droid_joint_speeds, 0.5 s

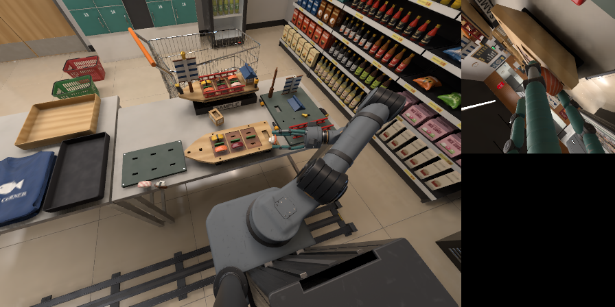R joints 74 -13 63 106 28 95 -112, 411 -208 79, 47 84 -28, -10 -26 -96, 71. Torso joints 725. Base. Camera 6 148 728, 50 -16 -85, -30 -95 0

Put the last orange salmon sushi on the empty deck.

[0.00, 0.00, -0.11, 0.05, -0.02, 0.04, 0.03, 0.48, 0.000, 0.000, 0.000, 0.000]
